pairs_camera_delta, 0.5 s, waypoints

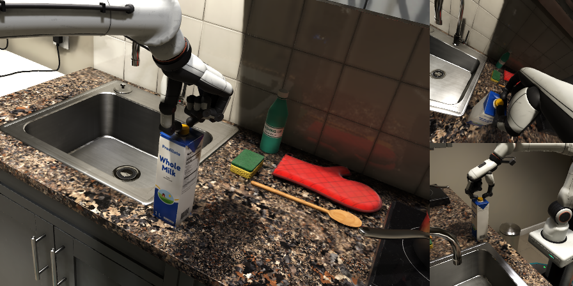R -61 -26 846, -16 84 52, 67 -30 68, 8, tips 24 44 154, 25 85 156, 9 62 92, -14 58 82, -31 58 75. Camera 1560, 15 -85 -51

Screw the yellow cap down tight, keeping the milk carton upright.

position x=-7 y=+22 z=+9 rotation rx=-4.4 ry=+22.0 rz=+13.5 grip=-8 thumb thumb_x=+3 thumb_y=+20 thumb_z=-8 index index_x=+4 index_y=-18 index_z=-9 middle middle_x=+0 middle_y=+2 middle_z=-3 ring ring_x=-1 ring_y=+2 ring_z=-3 little little_x=+0 little_y=+2 little_z=-3
